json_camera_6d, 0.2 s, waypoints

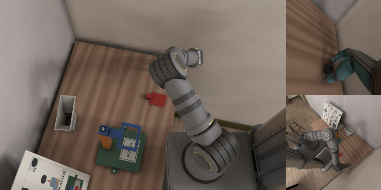R 98 -121 1310, -3 40 92, -75 -61 24, 51, tips 13 8 104, 18 70 105, 4 72 106. Base. Camera 1166, 3 -40 -91
{"arm": {"position": [0.098, -0.121, 1.310], "rotation": [-0.659, 0.681, -0.320, -0.752, -0.614, 0.240], "gripper": 0.051, "thumb": [0.013, 0.008, 0.104], "index": [0.018, 0.070, 0.105], "middle": [0.004, 0.072, 0.106]}, "base": [0.000, 0.000, 0.000]}

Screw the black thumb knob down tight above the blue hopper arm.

{"arm": {"position": [0.098, -0.118, 1.313], "rotation": [-0.659, 0.680, -0.323, -0.751, -0.614, 0.241], "gripper": 0.042, "thumb": [0.013, 0.011, 0.104], "index": [0.018, 0.065, 0.105], "middle": [0.004, 0.067, 0.106]}, "base": [0.000, 0.000, 0.000]}
